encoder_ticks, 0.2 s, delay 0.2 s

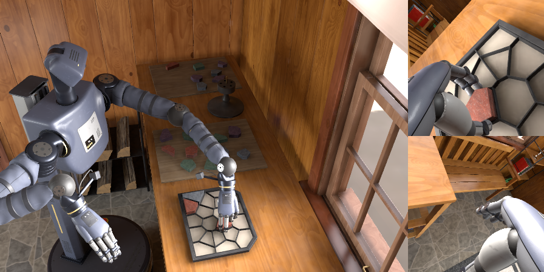R joints 67 98 -44 129 79 -82 50, 404 -416 1086, 0 0 -100, 96 -29 0, 96, tips 15 -12 123, 21 106 124, 4 106 125, -13 107 122, -28 104 102. L joints 80 3 -95 39 113 -50 -44, 674 -47 855, 0 0 -100, -34 94 0, 47, tips 14 -14 125, 24 -78 126, 7 -75 126, -10 -43 56, -22 -41 51. Torso joints 664. Base. Camera 940 -1029 2143, -25 72 -64, 94 33 0
2810,3166,1550,3518,2949,1117,2616,96,15,-12,123,21,106,124,4,106,125,-13,107,122,-28,104,102,2963,2083,971,2496,3336,1480,1543,47,14,-14,125,24,-78,126,7,-75,126,-10,-43,56,-22,-41,51,664,0,0,2048

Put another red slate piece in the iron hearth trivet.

2810,3165,1550,3519,2949,1117,2616,96,15,-12,123,21,106,124,4,106,125,-13,107,122,-28,104,102,2976,2091,973,2513,3332,1473,1558,68,14,-3,125,24,-90,126,7,-90,125,-10,-41,60,-22,-41,54,664,0,0,2048
